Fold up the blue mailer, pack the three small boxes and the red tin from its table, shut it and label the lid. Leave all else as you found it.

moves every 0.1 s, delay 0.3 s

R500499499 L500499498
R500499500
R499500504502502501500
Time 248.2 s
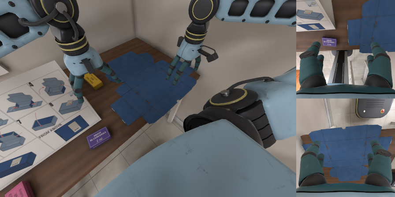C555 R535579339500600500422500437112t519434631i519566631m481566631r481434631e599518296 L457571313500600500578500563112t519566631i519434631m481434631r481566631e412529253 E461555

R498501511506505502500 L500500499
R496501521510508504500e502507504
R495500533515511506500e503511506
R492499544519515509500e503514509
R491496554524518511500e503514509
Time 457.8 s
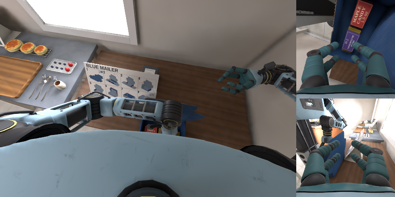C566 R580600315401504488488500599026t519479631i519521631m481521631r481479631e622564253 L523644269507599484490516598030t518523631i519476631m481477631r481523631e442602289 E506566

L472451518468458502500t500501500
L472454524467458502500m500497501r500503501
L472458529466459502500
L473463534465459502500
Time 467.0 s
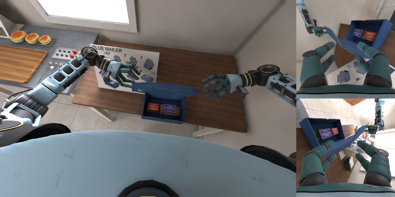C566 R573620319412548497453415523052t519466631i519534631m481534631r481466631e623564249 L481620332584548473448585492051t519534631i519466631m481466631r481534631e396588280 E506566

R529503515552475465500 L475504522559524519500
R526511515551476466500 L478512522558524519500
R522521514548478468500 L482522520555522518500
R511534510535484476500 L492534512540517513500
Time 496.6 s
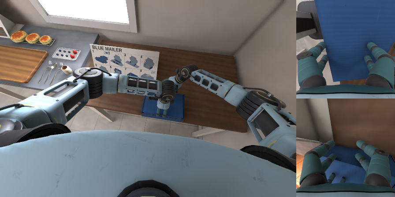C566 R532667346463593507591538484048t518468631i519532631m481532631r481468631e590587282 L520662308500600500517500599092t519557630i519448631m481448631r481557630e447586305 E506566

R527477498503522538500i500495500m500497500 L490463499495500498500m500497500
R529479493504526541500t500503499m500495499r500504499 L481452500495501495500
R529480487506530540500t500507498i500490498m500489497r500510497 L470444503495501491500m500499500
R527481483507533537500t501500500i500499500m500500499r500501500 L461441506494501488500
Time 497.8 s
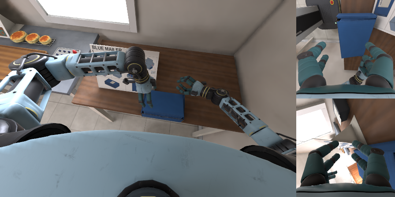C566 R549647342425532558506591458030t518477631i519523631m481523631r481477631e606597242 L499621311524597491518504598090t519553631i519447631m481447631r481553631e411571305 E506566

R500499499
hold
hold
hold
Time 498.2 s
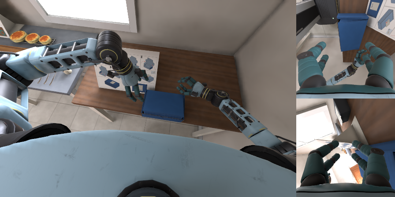C566 R550647342426530560503591458030t518477631i519523631m481523631r481477631e606597241 L491608312533594495517500599090t519553631i519447631m481447631r481553631e399564299 E506566

L510514493498501503500
L521531488497502507500
L533548482496502512500
L539557480496502514500
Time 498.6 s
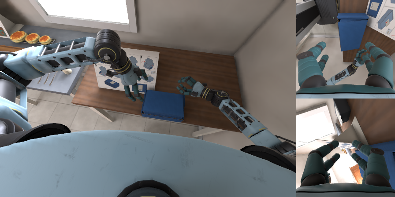C566 R550647342426530560503591458030t518477631i519523631m481523631r481477631e605597241 L490608312533594494517500599090t519553631i519447631m481447631r481553631e398564298 E506566

L542561477498501515500
L541562475500501516500
L541561474503500515500
L539558474505500514500
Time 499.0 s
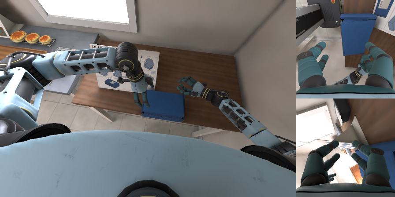C566 R550647342426530560503591458030t518477631i519523631m481523631r481477631e606597241 L498618308525596490519505598090t519553631i519447631m481447631r481553631e411570305 E506566

L532553478505499511500
L523545484504499507500
L512530490503500504500
L504515495502500501500
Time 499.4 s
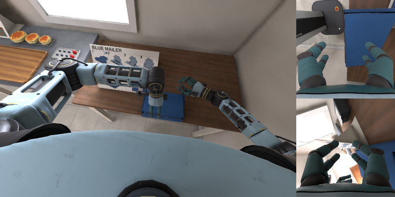C566 R550647342426530560503591458030t518477631i519523631m481523631r481477631e605597241 L512641300505599489518510598090t519553631i519447631m481447631r481553631e433579308 E506566

hold
L499501499
hold
hold
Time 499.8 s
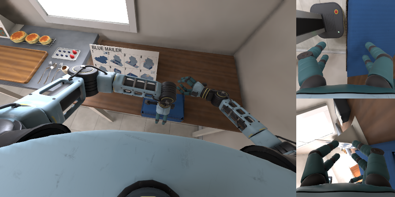C566 R549647342426530560503591458030t518477631i519523631m481523631r481477631e605597241 L518652296498600493517508598090t519553631i519447631m481447631r481553631e443584306 E506566

L499501499
L499503498
L498505498
L499506497
L499506497
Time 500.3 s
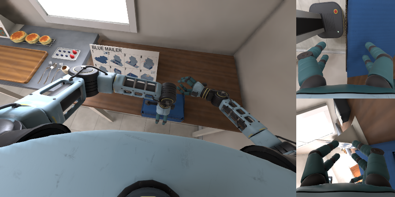C566 R550647342426530560503591458030t518477631i519523631m481523631r481477631e605597241 L518653296499600493517507598090t519553631i519447631m481447631r481553631e443584305 E506566

L499506497
L499507498
L498507498
L498507498
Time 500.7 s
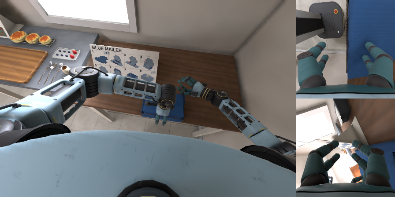C566 R550647342426530560503591458030t518477631i519523631m481523631r481477631e605597241 L518655296499600493517507598090t519553631i519447631m481447631r481553631e444585305 E506566

L498507498
L499507498
L499507498
L499507498
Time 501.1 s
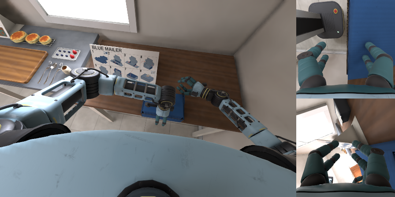C566 R550647342426530560503591458030t518477631i519523631m481523631r481477631e605597241 L518657295499600493517507598090t519553631i519447631m481447631r481553631e444586304 E506566

L498507498
L499507498
L499507498
L499507499
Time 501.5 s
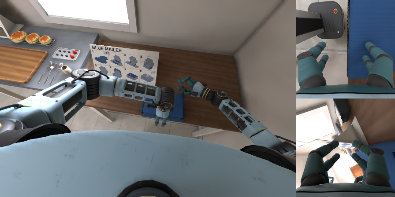C566 R550647342426530560503591458030t518477631i519523631m481523631r481477631e605597241 L518659295499600493517507598090t519553631i519447631m481447631r481553631e444587304 E506566

L499505499
L499504499
hold
hold
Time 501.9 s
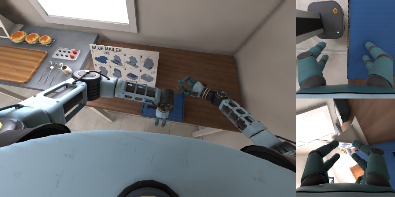C566 R550647342426530560503591458030t518477631i519523631m481523631r481477631e605597241 L518662295499600493517507598090t519553631i519447631m481447631r481553631e444588303 E506566

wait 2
L499502499
L499504499r500499500
L499505499
hold
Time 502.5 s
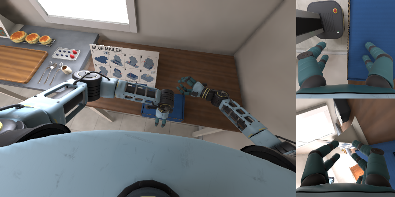C566 R550647342426530560503591458030t518477631i519523631m481523631r481477631e605597241 L518663295499600494517507598090t519553631i519447631m481447631r481553631e444588303 E506566

Lr500499500
hold
hold
hold
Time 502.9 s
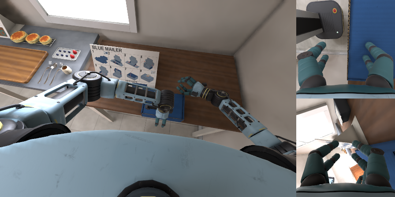C566 R550647342426530560503591458030t518477631i519523631m481523631r481477631e605597242 L518663295499600495517505598090t519553631i519447631m481447631r481554631e445588303 E506566

hold
L498501499t500500501
L498498500
L498495500r500499501
L499491500
L499485499
L499479498
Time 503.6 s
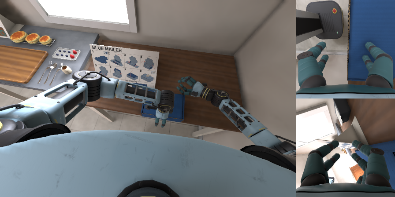C566 R550647342426530560503591458030t518477631i519523631m481523631r481477631e605597242 L518663295499600495517506598090t518553631i519447631m481447631r481553631e444588303 E506566

L499473498r500501500
L499472499
L499479500
hold
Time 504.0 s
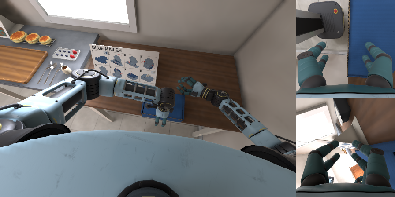C566 R550647342426530560503591458030t518477631i519523631m481523631r481477631e605597241 L517659294499600493517507598090t519553632i519447631m481447631r481552631e444587304 E506566

L499495499
hold
hold
L499500499
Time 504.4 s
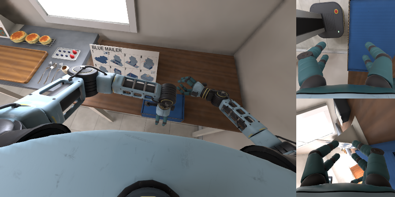C566 R550647342426530560503591458030t518477631i519523631m481523631r481477631e605597241 L517651295499600493517507598090t519553632i519447631m481447631r481553631e443584305 E506566

hold
hold
L499501500
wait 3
L492484503499500498500
L485468508498500496500
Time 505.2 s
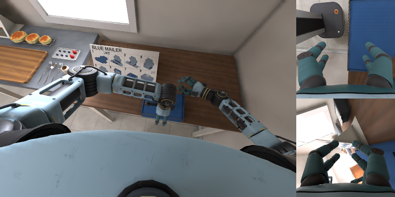C566 R550647342426530560503591458030t518477631i519523631m481523631r481477631e605597241 L517652295499600493517507598090t519553632i519447631m481447631r481553631e443584305 E506566

L474453516497500492500
L465447522496501488500
L460444524497500486500
L458443524498500485500
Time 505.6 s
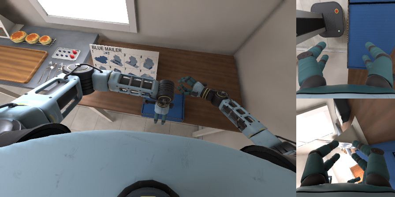C566 R550647342426530560503591458030t518477631i519523631m481523631r481477631e605597241 L515646296501600492517508598090t519553632i519447631m481447631r481553631e440583306 E506566

L459441523500499486500e436469489
L460442522502499486500
L462445520504499487500
L466452517504499488500
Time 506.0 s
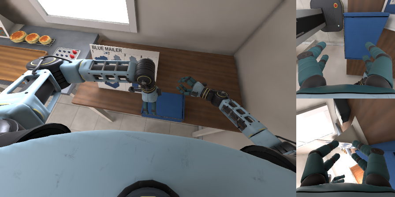C566 R550647342426530560503591458030t518477631i519523631m481523631r481477631e605597241 L504628304517598489519508598090t519553632i519447631m481447631r481553631e421575307 E506566

L476467512503499492500
hold
hold
hold
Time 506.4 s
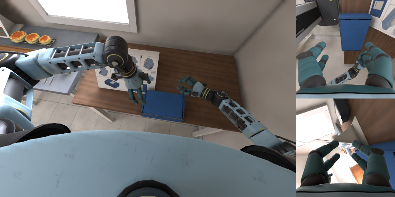C566 R550647342426530560503591458030t518477631i519523631m481523631r481477631e605597241 L492611311531595493518501598090t519553632i519447631m481447631r481553631e402566301 E506566

hold
hold
hold
hold
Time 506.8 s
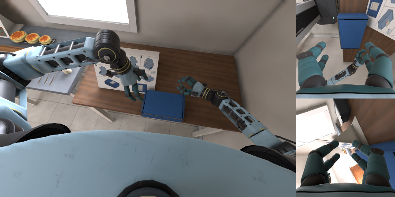C566 R550647342426530560503591458030t518477631i519523631m481523631r481477631e605597241 L490608312533594494517500598090t519553632i519447631m481447631r481553631e398564298 E506566

hold
L500499499
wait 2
B503502500
B511507500
B523515500
B534522500
B543528500
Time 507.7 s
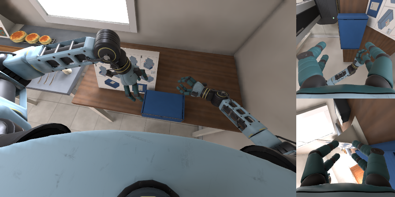C566 R550647342426530560503591458030t518477631i519523631m481523631r481477631e605597241 L490608312533594494517500598090t519553632i519447631m481447631r481553631e398564299 E506566

B549532500
B551533500
B550532500
B546530500
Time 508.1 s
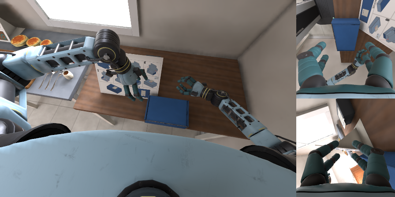C566 R549647343426530560503591459030t518477631i519523631m481523631r481477631e603598246 L490608313533594495517500598090t519553632i519447631m481447631r481553631e395564303 E506566

B539526500
B529519500
B517511500
hold
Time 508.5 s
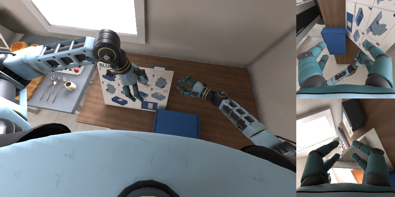C566 R550647341426530560503591458030t518477631i519523631m481523631r481477631e606597240 L491608311533594494517500598090t519553632i519447631m481447631r481553631e398564297 E506566

hold
hold
hold
hold
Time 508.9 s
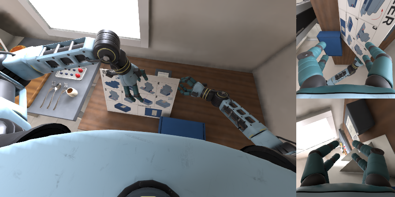C566 R550647340426530560503591458030t518477631i519523631m481523631r481477631e607597239 L491608311534594494518500598090t519553632i519447631m481447631r481553631e399564296 E506566

hold
hold
hold
hold
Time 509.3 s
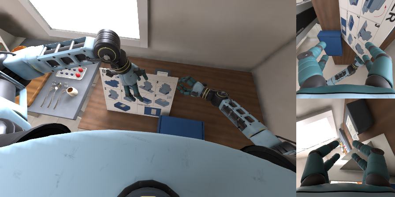C566 R550647342426530560503591458030t518477631i519523631m481523631r481477631e605597242 L490608312533594494517500598090t519553632i519447631m481447631r481553631e398564299 E506566

hold
hold
hold
hold
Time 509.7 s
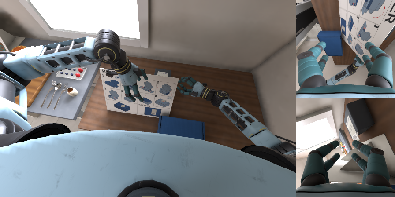C566 R550647342426530560503591458030t518477631i519523631m481523631r481477631e605597241 L490608312533594494517500598090t519553632i519447631m481447631r481553631e398564298 E506566

R489513498502500501500
R478526498503501503500
R469536498504502504500
R466538499504502504500
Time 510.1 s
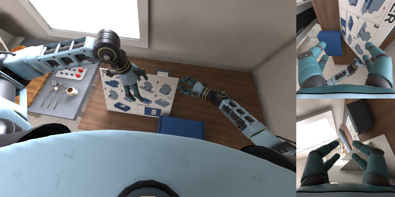C566 R550647342426530560503591458030t518477631i519523631m481523631r481477631e605597241 L490608312533594494517500598090t519553632i519447631m481447631r481553631e398564298 E506566

R464534501504502503500
R463527504504501503500
R464518508503501503500
R467511511502501502500
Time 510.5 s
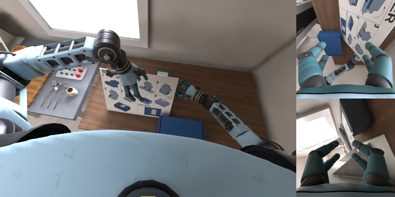C566 R542656342425525562499592462030t518477631i519523631m481523631r481477631e595605242 L490608312533594494517500598090t519553632i519447631m481447631r481553631e398564298 E506566

R472505513
R476502512501501500500t500505500i500496500m500494500r500505500
R481500511
R485500509t500505500i500496500m500494500
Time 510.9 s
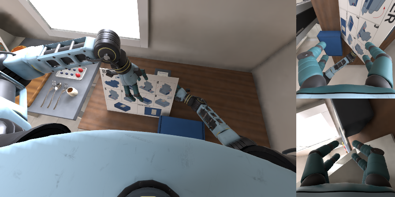C566 R531664344425519563495594466030t518477631i519523631m481523631r481477631e583611246 L490608312533594494517500598090t519553632i519447631m481447631r481553631e398564298 E506566

R490500506t500505500i500496500m500494500r500505500
Rt500505500i500496500m500494500r500504500
Rt500505500i500496500m500494500r500504500
Rt500505500i500496500m500494500r500505500
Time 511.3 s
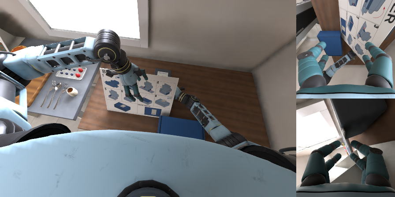C566 R524665348426518564494594466022t518482631i519519631m481518631r481482631e577612250 L490608312533594494517500598090t519553632i519447631m481447631r481553631e398564298 E506566

Rt500505500i500496500m500494500
R501499499t500505500i500496500m500494500r500505500
Rt500505500i500496501m500494500r500505501
Rt500505500i500496501r500505501
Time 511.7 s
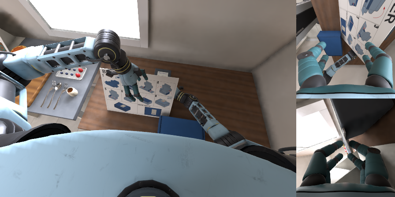C566 R522665349426519564495594466012t518487631i519515631m481512631r481486631e576612251 L490608312533594494517500598090t519553632i519447631m481447631r481553631e398564298 E506566

Ri500495500r500505500
R500499499t500501499i500494499r500505499
Rt500504498i500494497m500493497r500507497
Rt500509496i500487494m500485493r500514493
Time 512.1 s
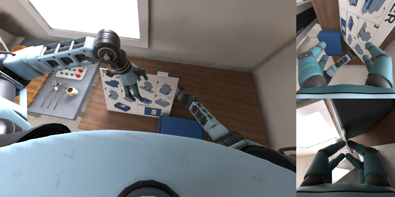C566 R522665349426519564495594466001t518494631i519510631m481506632r481491632e577612251 L490608312533594494517500598090t519553632i519447631m481447631r481553631e398564298 E506566

Rt500514493i500482490m500479488r500520489
Ri500481490
Rt500513493i500480489m500479487r500521488
Rt500514493i500478488m500477486r500523487
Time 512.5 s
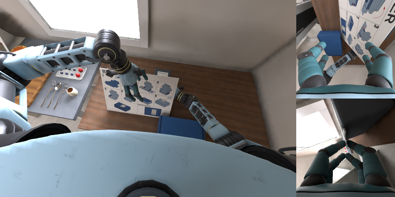C566 R522664349426519564495594466000t518494631i519508631m481505632r481493632e577612251 L490608312533594494517500598090t519553632i519447631m481447631r481553631e398564298 E506566

Rt500516491i500476486m500475484r500525484
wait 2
R501493499
R501486500
R503479501
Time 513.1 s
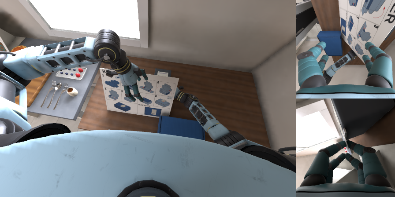C566 R522664349426519564495594467000t518496630i519507631m481504631r481494631e577612251 L491608312533594494517500598090t519553632i519447631m481447631r481553631e398564298 E506566

R505476502
R510476503
R515476503t501511495i500484491m500481489r500518490
R523477501t501507497i500490495m500487493r500512494
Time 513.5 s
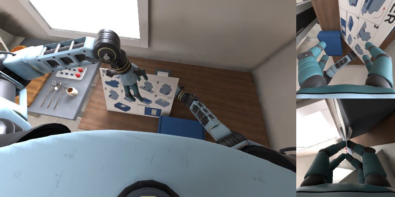C566 R522661350426519564495594466000t518496630i519507630m481504631r481494631e579611250 L491608312533594494517500598090t519553632i519447631m481447631r481553631e398564298 E506566

R530478498
R536479494500500501500i500488495m500486493r500514494
R539479489499500501500r500514493
R540476480496500501500t500509496i500486493m500483491r500517492
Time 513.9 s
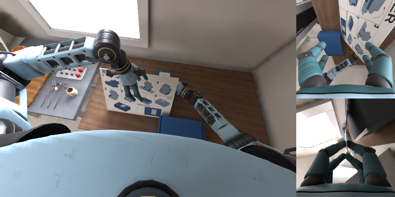C566 R527654351426519564495594466000t519496630i519507631m481504631r481493631e586609249 L490608312533594494517500598090t519553632i519447631m481447631r481553631e398564298 E506566

R538472472493500502500t500511494i500483491m500481489r500519490
R536469466490499502500t500513493i500481489m500479487r500521488
R534470465490499502500t500514492i500479488m500477486r500523486
R524478474493499502500t500516491i500477486m500475483r500526484
